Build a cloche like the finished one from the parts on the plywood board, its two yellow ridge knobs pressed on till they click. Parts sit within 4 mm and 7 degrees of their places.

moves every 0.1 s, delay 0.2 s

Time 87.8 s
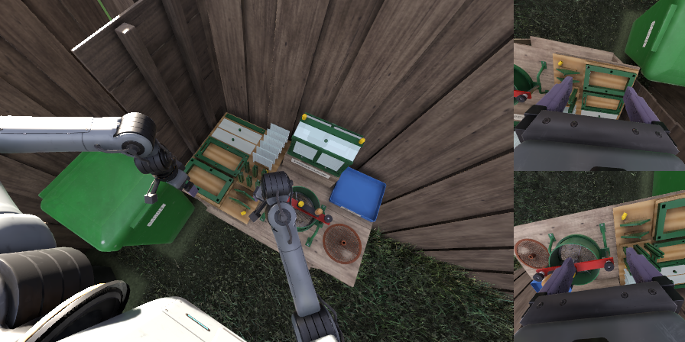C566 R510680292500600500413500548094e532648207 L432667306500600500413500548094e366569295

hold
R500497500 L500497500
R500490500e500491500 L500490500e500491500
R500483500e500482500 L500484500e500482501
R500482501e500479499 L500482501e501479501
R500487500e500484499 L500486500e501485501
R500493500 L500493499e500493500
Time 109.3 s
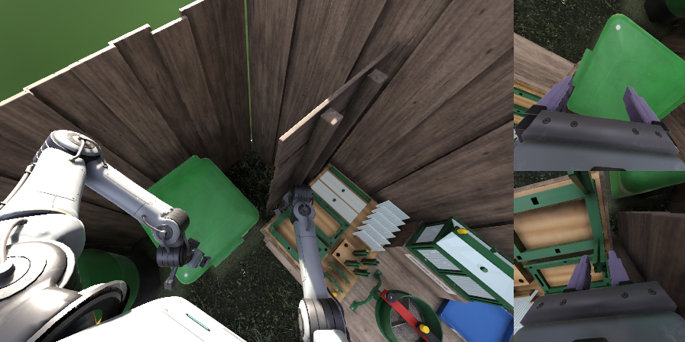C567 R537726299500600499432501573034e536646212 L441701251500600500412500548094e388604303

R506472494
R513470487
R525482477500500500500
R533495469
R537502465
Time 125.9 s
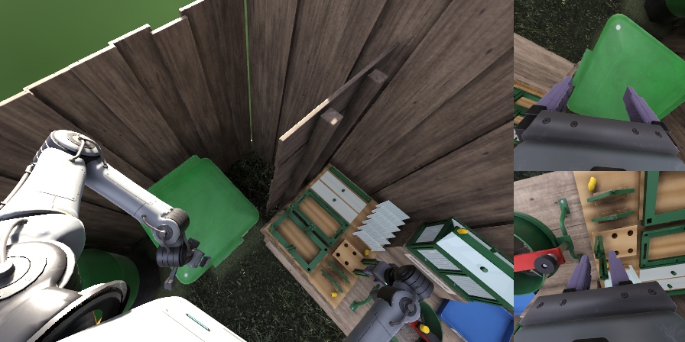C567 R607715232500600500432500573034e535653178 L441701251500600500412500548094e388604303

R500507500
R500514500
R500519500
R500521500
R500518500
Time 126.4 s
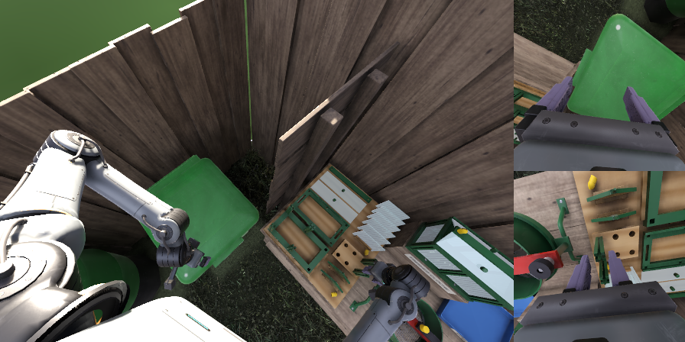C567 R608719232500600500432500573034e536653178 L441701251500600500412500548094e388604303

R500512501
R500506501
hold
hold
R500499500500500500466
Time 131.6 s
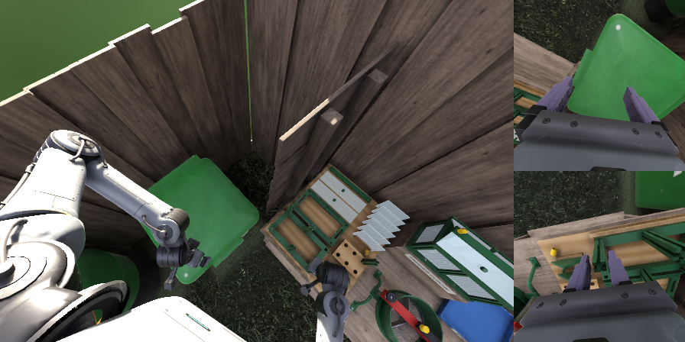C567 R556725235500600500432500573034e528648152 L441701251500600500412500548094e388604303

R518470502
R532481505
R544495506
R549501507
R550502506
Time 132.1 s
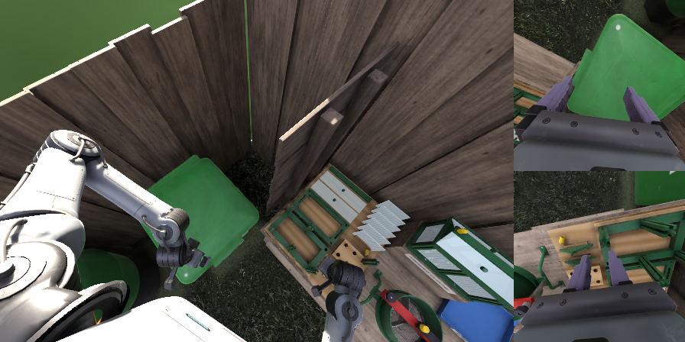C567 R564713236500600500432500573034e525649155 L441701251500600500412500548094e388604303

R550502506
R549502506
R549501506
R550501506
R549501506
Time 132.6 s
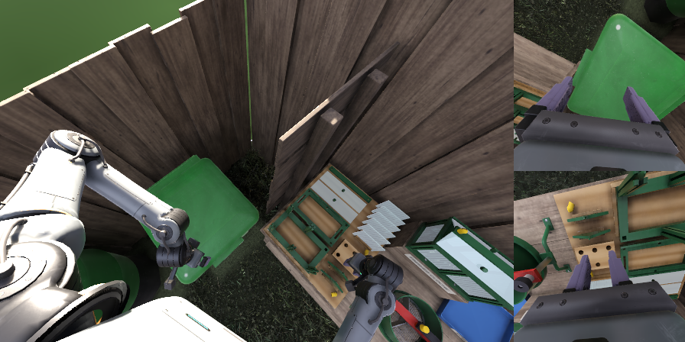C567 R591714239499600500432500573034e530653173 L441701251500600500412500548094e388604303

R545501506
R535501504
R523501503
R511501501
hold
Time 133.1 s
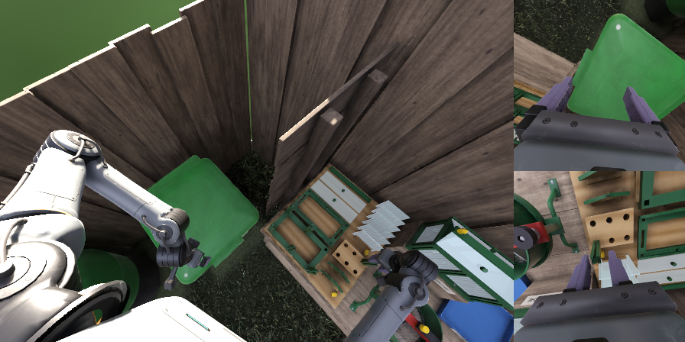C567 R616715242500600500432500573034e546653186 L441701251500600500412500548094e388604303

hold
hold
R500507500
R500514500
R499519500
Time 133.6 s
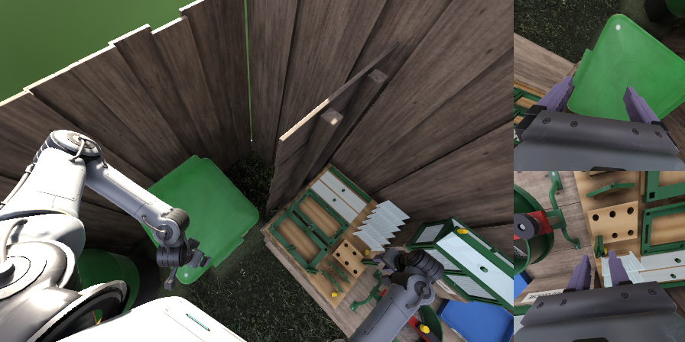C567 R619715243500600500432500573034e548652187 L441701251500600500412500548094e388604303

R499521500
R500518499
R500512499
R500505500
hold
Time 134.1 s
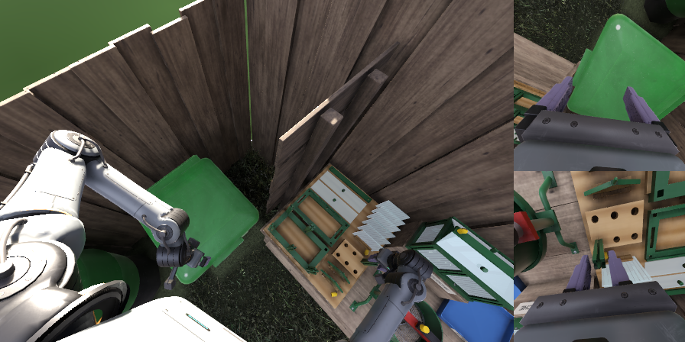C567 R618725242500600500432500573034e550652187 L441701251500600500412500548094e388604303

hold
R500500500500500500466
hold
hold
hold
hold
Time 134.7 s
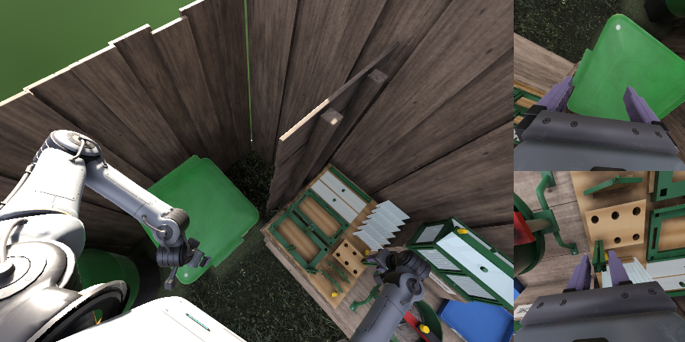C567 R618726242500600500432500573029e550652187 L441701251500600500412500548094e388604303

hold
R500495500
R500485500
R494477502
R484474505
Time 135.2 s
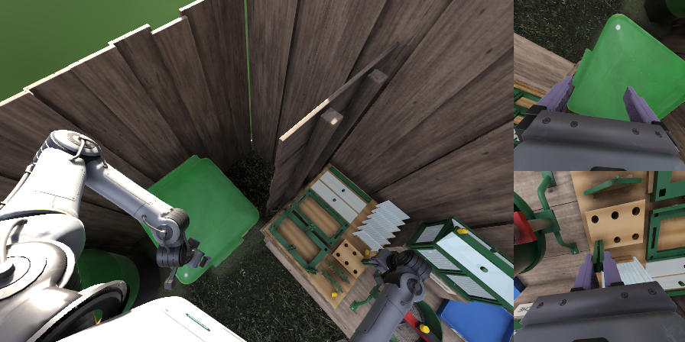C567 R618724243500600500432500573019e550652186 L441701251500600500412500548094e388604303

R470480510
R459491513
R453500514
R452502515
R453503515
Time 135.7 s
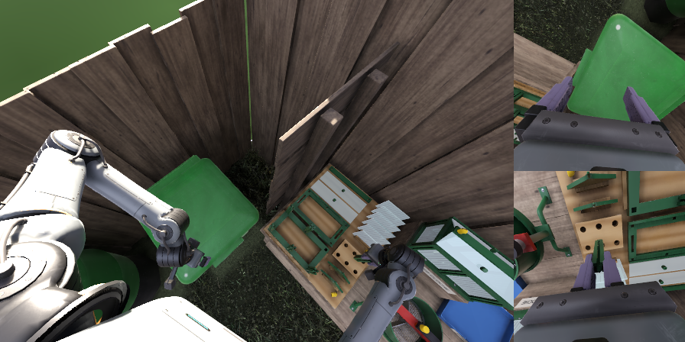C567 R604715247500600500432500573019e542653183 L441701251500600500412500548094e388604303

R454506515
R461509512
R473509509
R485506504
R494503502
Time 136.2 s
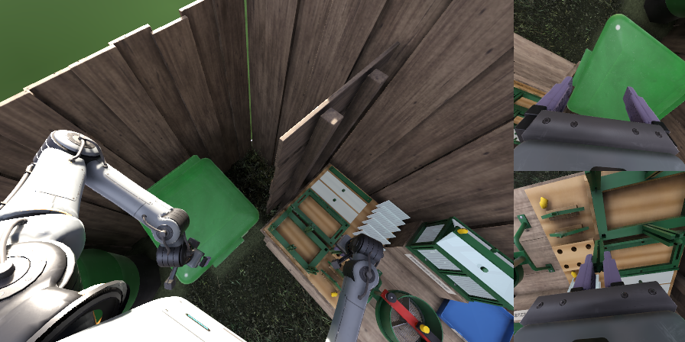C567 R580718255500600500432500573019e536653176 L441701251500600500412500548094e388604303

hold
hold
hold
R500503500
R500506500
R500508499
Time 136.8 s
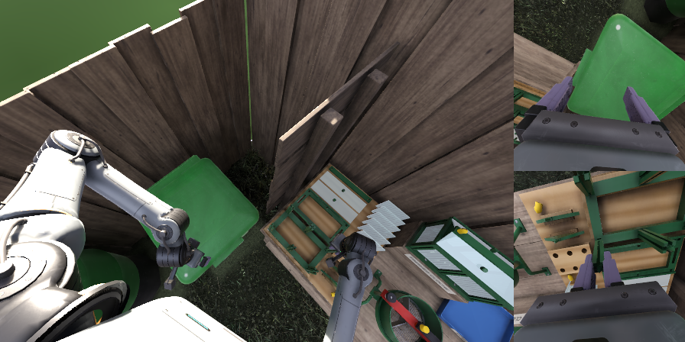C567 R577719255500600500432500573019e535653176 L441701251500600500412500548094e388604303

R500510499
R500511500
R500511500
R500507500
hold
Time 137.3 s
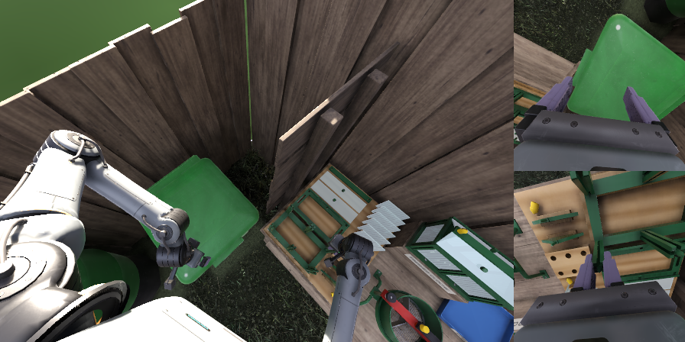C567 R577724255500600500432500573019e536653176 L441701251500600500412500548094e388604303

hold
R500501500500500500515
hold
hold
hold
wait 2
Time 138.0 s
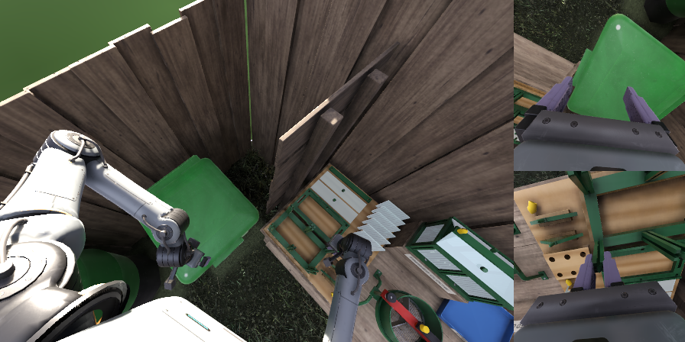C567 R577726255500600500432500573019e536653177 L441701251500600500412500548094e388604303

R500494500
R500483500
R502475500
R504471500500502500500
R508476502500506500500
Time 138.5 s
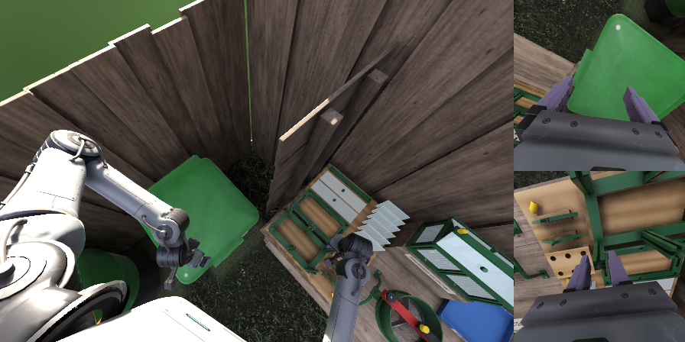C567 R577723255500600500432500573034e536653176 L441701251500600500412500548094e388604303

R513487503500513500500
R517496504500517500500
R519500504500519500500
R520500504500519500500
R521500504500519500500
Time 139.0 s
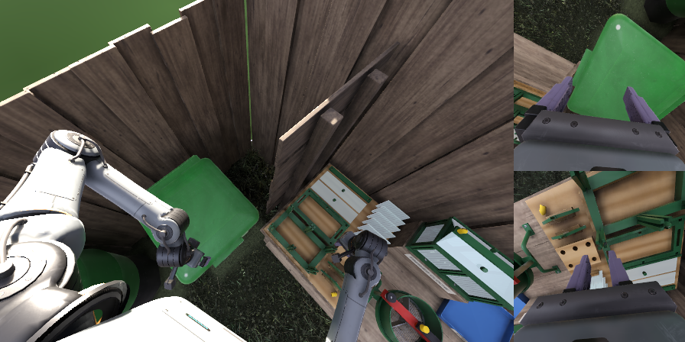C567 R583713256500600500445500584034e537653179 L441701251500600500412500548094e388604303

R521500504500519500500
R520501504500518500500
R520502503500518500500
R520502504500519500500
R520502504500519499500
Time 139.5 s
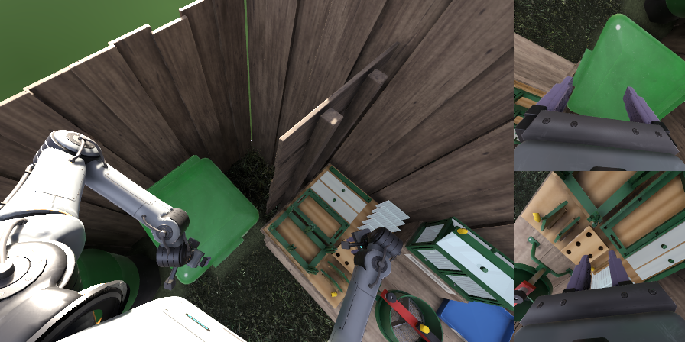C567 R594713259499600500479500598034e541653185 L441701251500600500412500548094e388604303

R520503504500518499500
R520504503500518500500
R520504504500519500500
R520504504500519500500
R520504504500518500500
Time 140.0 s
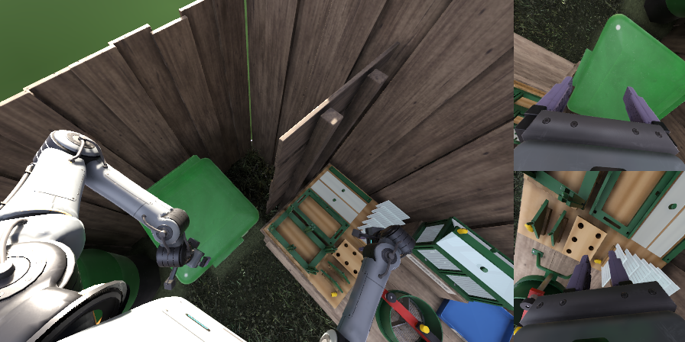C567 R605715261500600500514500599034e547652193 L441701251500600500412500548094e388604303

R520505503500518500500
R519506503500519499500
R518507503500519499486
R517509504500518500500
R516510504500517500500
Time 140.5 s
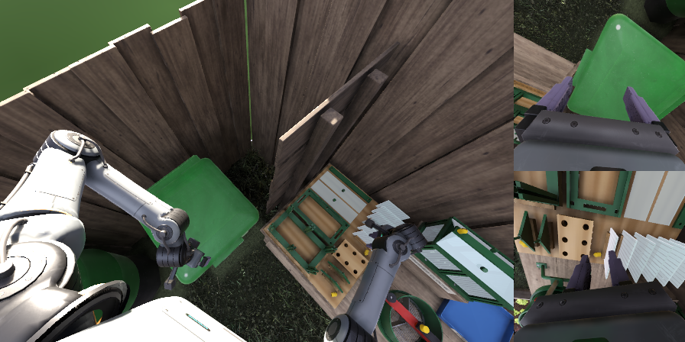C567 R616718263500600500549500587034e553649201 L441701251500600500412500548094e388604303

R513510503500516500500
R508508501500512500500
R503504500
R501501500
hold
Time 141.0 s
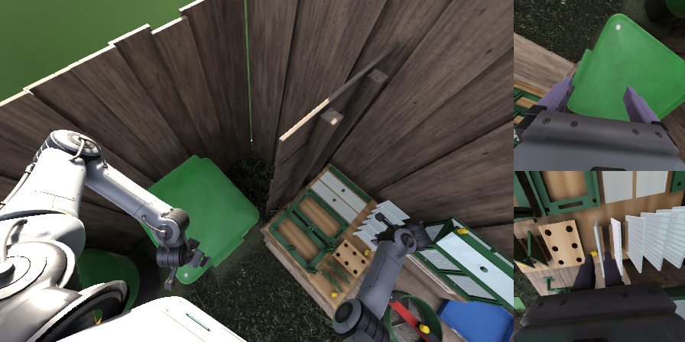C567 R624723264499600500573500569020e558645210 L441701251500600500412500548094e388604303

hold
hold
hold
R500510500
R500520500
R499521500
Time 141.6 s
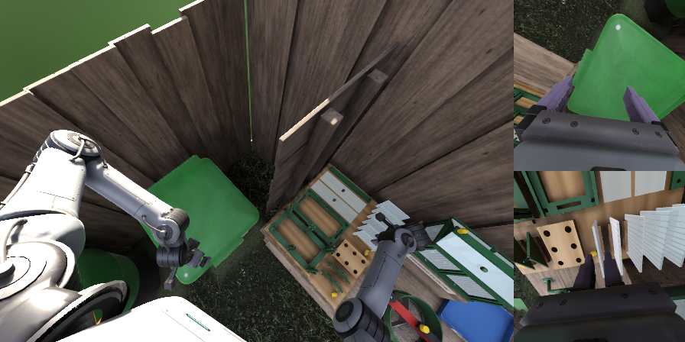C567 R624723264500600500573500568020e558645210 L441701251500600500412500548094e388604303

R499516500500500499500
R500509500
hold
hold
R500500500500500500480
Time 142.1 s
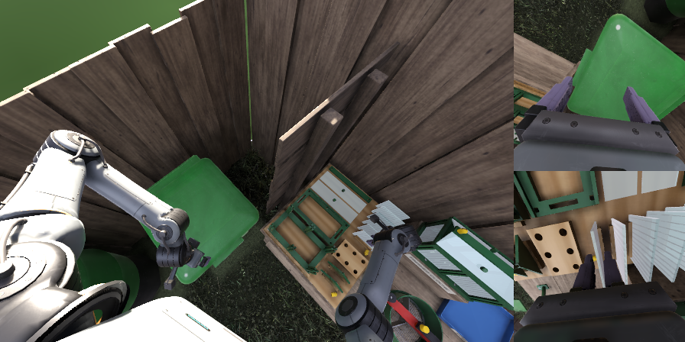C567 R624732264500600500573500568020e559643213 L441701251500600500412500548094e388604303

hold
hold
hold
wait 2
R500498500
R500489500
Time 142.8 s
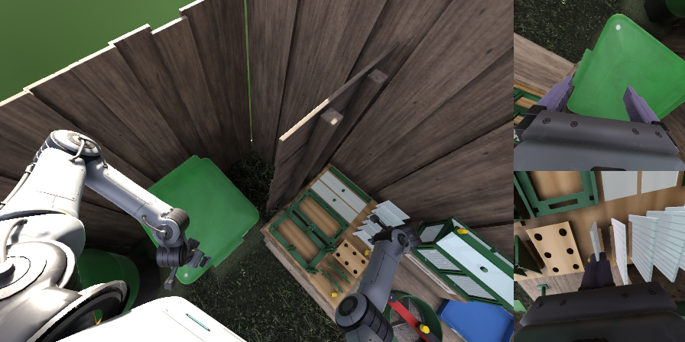C567 R624732264500600500573500568003e559643213 L441701251500600500412500548094e388604303

R500478500
R498464499
R493455497
R481456492
R471461488
